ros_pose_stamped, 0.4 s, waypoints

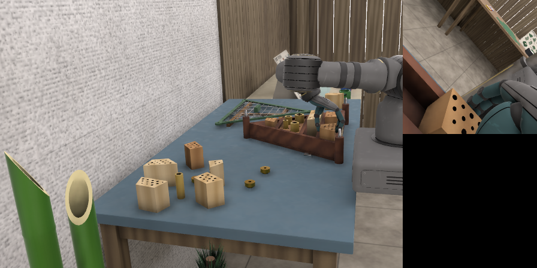R 260 -209 88, 0 1 -100, -100 -2 0, 41, tips 13 11 104, 20 65 105, 5 65 105. Base. Camera 159 1156 491, 35 -89 -28, -94 -35 -8
pose: {position: {x: 0.2599, y: -0.2092, z: 0.0876}, orientation: {x: -0.713, y: 0.701, z: 0.004, w: 0.005}}
gripper: {position: 0.0414}
thumb: {thumb_x: 0.0129, thumb_y: 0.0112, thumb_z: 0.1045}
index: {index_x: 0.0204, index_y: 0.0653, index_z: 0.1053}
middle: {middle_x: 0.0052, middle_y: 0.0652, middle_z: 0.1051}
base: {forward: 0.0000, left: 0.0000, turn_left: 0.000}

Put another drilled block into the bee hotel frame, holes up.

pose: {position: {x: 0.2597, y: -0.2090, z: 0.0757}, orientation: {x: -0.713, y: 0.701, z: 0.004, w: 0.005}}
gripper: {position: 0.0270}
thumb: {thumb_x: 0.0130, thumb_y: 0.0332, thumb_z: 0.1005}
index: {index_x: 0.0191, index_y: 0.0530, index_z: 0.1033}
middle: {middle_x: 0.0054, middle_y: 0.0548, middle_z: 0.1027}
base: {forward: 0.0000, left: -0.0001, turn_left: 0.000}
